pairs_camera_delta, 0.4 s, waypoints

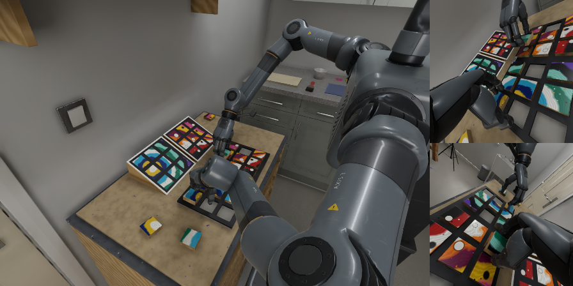R 38 31 907, -4 81 59, -49 50 -72, 45, tips 17 16 123, 26 78 125, 6 78 125, -14 43 56. L -34 166 726, -4 80 60, 47 54 -69, 62, tips 16 -7 123, 27 -86 125, 6 -86 125, -13 -40 66. Base. Camera 645, 3 -80 -60

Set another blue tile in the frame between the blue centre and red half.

R: position x=+5 y=+61 z=-74 rotation rx=-3.7 ry=-1.8 rz=+1.4 grip=-15 thumb thumb_x=+1 thumb_y=+13 thumb_z=-2 index index_x=-1 index_y=-7 index_z=-1 middle middle_x=+0 middle_y=-8 middle_z=-2 ring ring_x=+0 ring_y=+0 ring_z=+0 | L: position x=-31 y=+69 z=-90 rotation rx=+0.8 ry=-25.1 rz=-18.5 grip=+1 thumb thumb_x=+0 thumb_y=+0 thumb_z=+0 index index_x=+0 index_y=+0 index_z=+0 middle middle_x=+0 middle_y=+0 middle_z=+0 ring ring_x=+0 ring_y=+0 ring_z=+0 | base forward=+0 left=+0 turn_left=+0.0
